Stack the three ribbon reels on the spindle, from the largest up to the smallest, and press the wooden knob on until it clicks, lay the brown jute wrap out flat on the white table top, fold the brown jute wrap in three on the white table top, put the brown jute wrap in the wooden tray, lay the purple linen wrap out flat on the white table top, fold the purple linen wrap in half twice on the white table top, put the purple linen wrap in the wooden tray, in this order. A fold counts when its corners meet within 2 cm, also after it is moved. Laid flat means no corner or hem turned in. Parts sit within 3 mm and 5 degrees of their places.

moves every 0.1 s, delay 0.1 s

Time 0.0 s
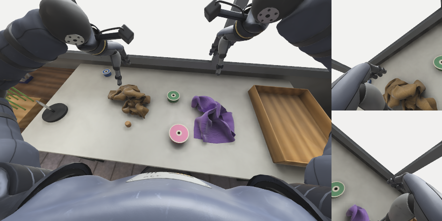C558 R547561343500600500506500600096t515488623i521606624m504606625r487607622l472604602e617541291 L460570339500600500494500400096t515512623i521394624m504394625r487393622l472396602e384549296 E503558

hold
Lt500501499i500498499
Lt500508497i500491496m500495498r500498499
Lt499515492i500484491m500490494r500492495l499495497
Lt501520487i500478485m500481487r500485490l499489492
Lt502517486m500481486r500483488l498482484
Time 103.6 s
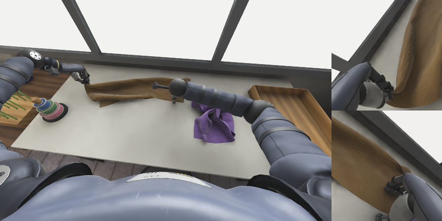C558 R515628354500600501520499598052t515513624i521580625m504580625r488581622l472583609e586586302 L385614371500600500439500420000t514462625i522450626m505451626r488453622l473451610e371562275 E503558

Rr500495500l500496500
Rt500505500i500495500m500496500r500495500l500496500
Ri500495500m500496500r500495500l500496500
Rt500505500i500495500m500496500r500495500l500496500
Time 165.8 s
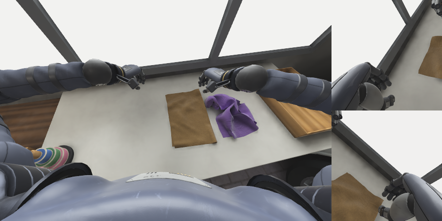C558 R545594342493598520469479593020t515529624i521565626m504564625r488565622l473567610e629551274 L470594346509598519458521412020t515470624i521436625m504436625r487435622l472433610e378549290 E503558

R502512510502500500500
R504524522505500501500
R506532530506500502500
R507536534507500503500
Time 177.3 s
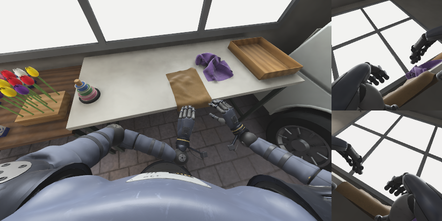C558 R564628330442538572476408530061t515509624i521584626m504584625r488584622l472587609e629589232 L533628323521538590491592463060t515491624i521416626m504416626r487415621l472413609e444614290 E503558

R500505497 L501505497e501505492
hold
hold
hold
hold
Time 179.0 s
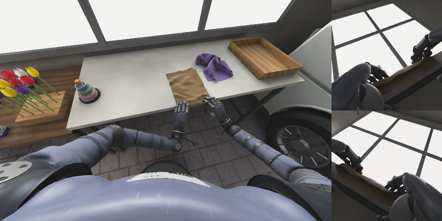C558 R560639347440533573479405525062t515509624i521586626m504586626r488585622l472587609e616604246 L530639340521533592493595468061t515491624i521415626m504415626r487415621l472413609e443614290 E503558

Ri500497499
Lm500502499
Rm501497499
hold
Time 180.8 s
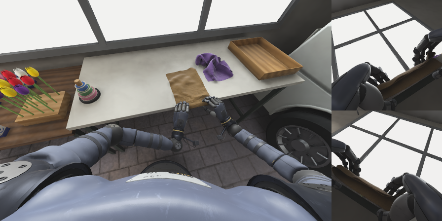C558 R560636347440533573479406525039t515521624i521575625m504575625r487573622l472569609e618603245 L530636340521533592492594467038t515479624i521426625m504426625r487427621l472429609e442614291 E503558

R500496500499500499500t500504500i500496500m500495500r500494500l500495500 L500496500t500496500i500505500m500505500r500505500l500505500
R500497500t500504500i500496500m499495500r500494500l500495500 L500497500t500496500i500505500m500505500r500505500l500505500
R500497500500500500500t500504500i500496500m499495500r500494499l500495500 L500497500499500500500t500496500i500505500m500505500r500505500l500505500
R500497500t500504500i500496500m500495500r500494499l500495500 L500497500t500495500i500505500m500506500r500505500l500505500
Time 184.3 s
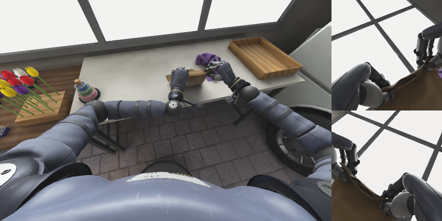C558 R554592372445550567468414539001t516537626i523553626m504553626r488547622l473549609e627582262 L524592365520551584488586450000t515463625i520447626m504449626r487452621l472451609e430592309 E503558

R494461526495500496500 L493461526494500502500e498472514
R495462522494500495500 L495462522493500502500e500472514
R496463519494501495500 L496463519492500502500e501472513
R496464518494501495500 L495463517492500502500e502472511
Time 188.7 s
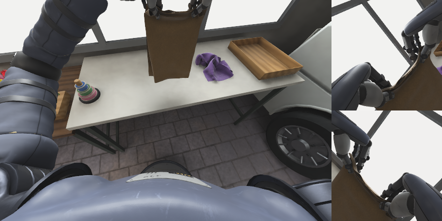C558 R525533372471585545455447572001t516538625i523554627m504553625r488547622l473549609e594483271 L494533369518585550471553420000t516463626i521447626m504449626r487452621l472451609e411549316 E503558

hold
hold
B500500499
B500500495
B500500487
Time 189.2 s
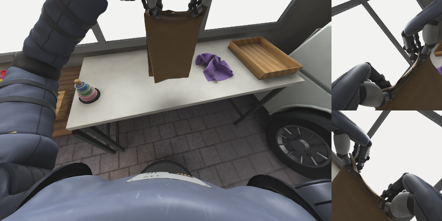C558 R525533372471585545455447572001t516538625i523554627m504553625r488547622l473549609e594483271 L494533369518585550471553420000t516463626i521447626m504449626r487452621l472451609e411549316 E503558

B500500477
R503500500 B500500467
L501501500 B500500459
B500500451
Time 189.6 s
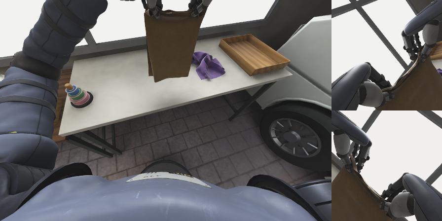C558 R525533372472585545455447572001t516538625i523554627m504553625r488547622l473549609e593483272 L494533369518585550471553420000t516463626i521447626m504449626r487452621l472451609e409549315 E503558

R502501500 L500500501 B500500444
B500500438
B500500433
L499501500500500500500 B500500428
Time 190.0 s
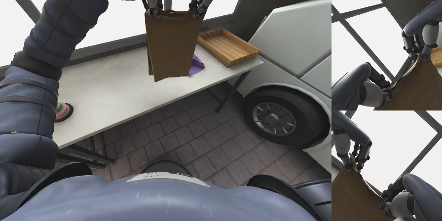C558 R525533372472585545455447572001t516538625i523554627m504553625r488547622l473549609e592483273 L495533369518585550471553420000t516463626i521447626m504449626r487452621l472451609e409549314 E503558

L499501500 B500500424
B500500421
R501500500 B500500420
B500500420
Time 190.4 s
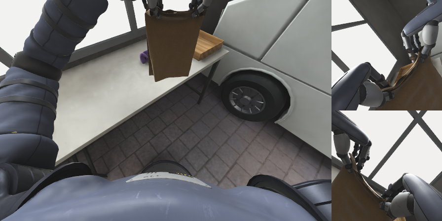C558 R525533372472585545455447572001t516538625i523554627m504553625r488547622l473549609e592483274 L495533369518585550471553421000t517463625i521447627m504449626r487452621l472451609e408549313 E503558

B500500421
B500500423
B500500426
B500500431
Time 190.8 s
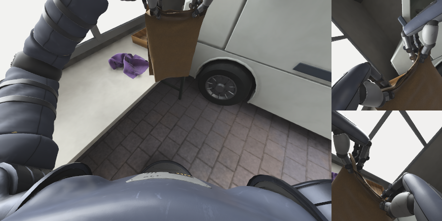C558 R525533372471585545455447572001t516538625i523554627m504553625r488547622l473549609e592483273 L495533369518585550471553421000t517463625i521447627m504449626r487452621l472451609e408549314 E503558

B500500436
B500500442
B500500449
B500500457
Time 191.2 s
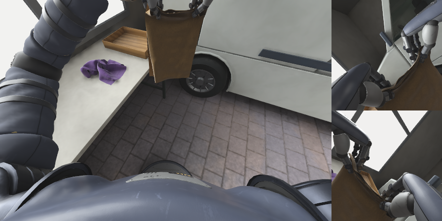C558 R525533372471585545455447572001t516538625i523554627m504553625r488547622l473549609e592483272 L495533369518585550471553421000t517463625i521446627m504449626r487452621l472451609e409549314 E503558

R499500500 L497500501 B500500465
B500500474
B500500483
R498501500 L496501501
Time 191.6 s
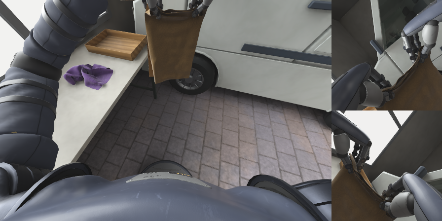C558 R525533372471585545455447572001t516538625i523555627m504553625r488547622l473549609e593483271 L495533369518585550471553421000t517463625i521446627m504449626r487452621l472451609e410549316 E503558

B502500500
R499501501 B508500504
B515500508
B521500511
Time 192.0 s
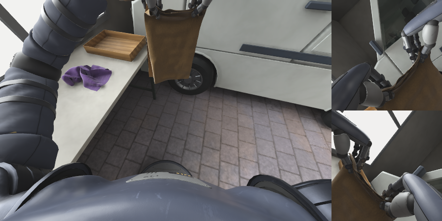C558 R525533372472585545455447571001t516538625i523555627m504553625r488547622l473549609e594484271 L494533369518585550471553421000t517463625i521446627m504449626r487452621l472451609e411550316 E503558

B528500514
B534500516
B540501519
B545501522
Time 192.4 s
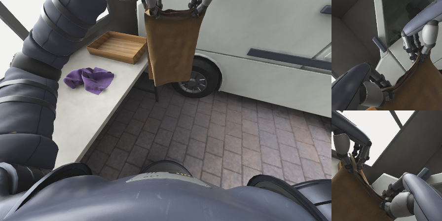C558 R525533372471585545455447572001t516538625i523555627m504553625r488547622l473549609e594483269 L494533369518585550471553421000t517463625i521446627m504449626r487452621l472451609e411550315 E503558

B550501523
B554501525
R500501501500499500500 B559501527
L498501501 B563502529
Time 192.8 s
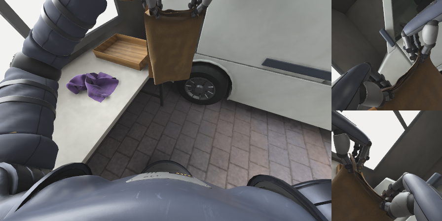C558 R524533372471585545455447572001t516538625i523555627m504553625r488547622l473549609e594483267 L494533369518585550471553421000t517463625i521446627m504449626r487452621l472451609e411550314 E503558

B565502531
B567502531
B570502531
B571502533
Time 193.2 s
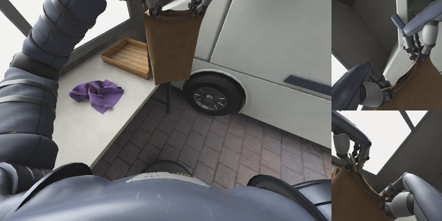C558 R524533372471585545455447572001t516538625i523555627m504553625r488547622l473549609e593483266 L494533369518585550471553421000t517463625i521446627m504449626r487452621l472451609e411550313 E503558

B571502533
R499501501 B571502533
L498501501500499500500 B571502532
B570502532
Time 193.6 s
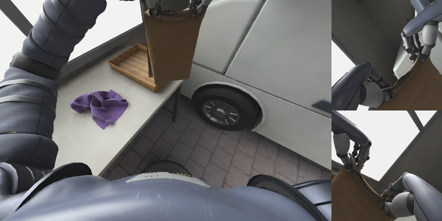C558 R524533372471585544455447572001t516538625i523555627m504553625r488547622l473549609e593483266 L494533369518585550471553421000t517463625i521447627m504449626r487452621l472451609e411550313 E503558

B568502531
L498500500 B565502530
B562502528
B559502527
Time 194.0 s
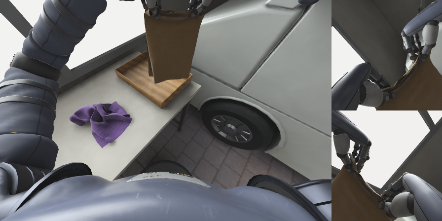C558 R524533372471585544455447572001t516538625i523555627m504553625r488547622l473549609e593483266 L494533369518585550471553420000t517463625i521446627m504449626r487452621l472451609e411550313 E503558

Rt501522492 B554502525
B549502522
L499500499 B545501519
R501499498 L500500499 B540501516
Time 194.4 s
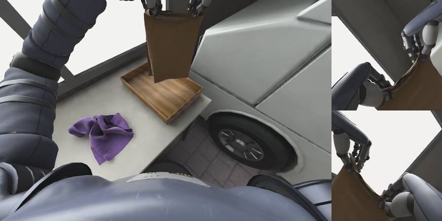C558 R524533372471585544455447572001t516538625i523555627m504553625r488547622l473549609e593483267 L494533369518585550471553420000t517463625i521447627m504449626r487452621l472451609e411549314 E503558

B533501515
B527501512
B521501508
B515501505
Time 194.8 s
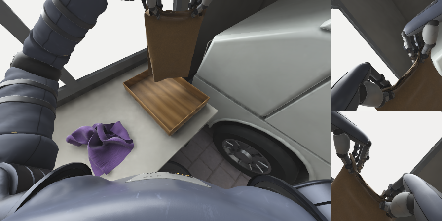C558 R525533372471585544455447572001t516538625i523555627m504553626r488547622l473549609e593483269 L494533369518585550471553420000t517463625i521447627m504449626r487452621l472451609e411549315 E503558

B508501503
hold
hold
hold
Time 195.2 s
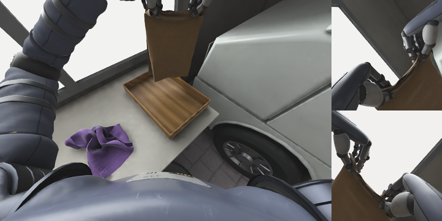C558 R525533372471585544455447572001t516538625i523555627m504553626r488547622l473549609e593483271 L494533369518585550471553420000t517463625i521447627m504449626r487452621l472451609e411549316 E503558

hold
hold
hold
hold
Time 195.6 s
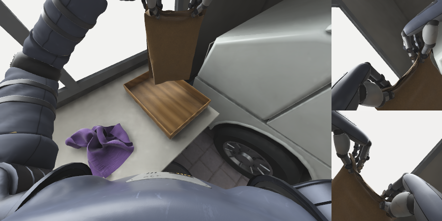C558 R525533372471585545455447572001t516538625i523555627m504553626r488547622l473549609e593483271 L494533369518585550471553420000t517463625i521447627m504449626r487452621l472451609e411549316 E503558

hold
R500500500500500500500 L500500500500500500500
R500500500 L500500500
hold
